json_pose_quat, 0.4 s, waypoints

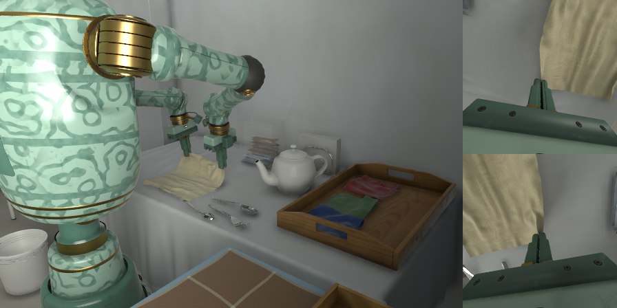R 504 -20 64, 10 7 -99, 99 0 11, 2. L 510 172 67, 11 -7 -99, -99 -1 -11, 2. Base. Camera -332 -884 495, 68 66 -31, 69 -72 -5
{"right": {"position": [0.504, -0.020, 0.064], "rotation": [0.011, 0.703, 0.708, 0.063], "gripper": 0.002}, "left": {"position": [0.510, 0.172, 0.067], "rotation": [0.012, -0.706, 0.705, -0.065], "gripper": 0.002}, "base": [0.000, 0.000, 0.000]}

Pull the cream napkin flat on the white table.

{"right": {"position": [0.533, -0.019, 0.042], "rotation": [0.025, 0.704, 0.706, 0.079], "gripper": 0.003}, "left": {"position": [0.538, 0.173, 0.046], "rotation": [0.027, -0.705, 0.704, -0.082], "gripper": 0.003}}
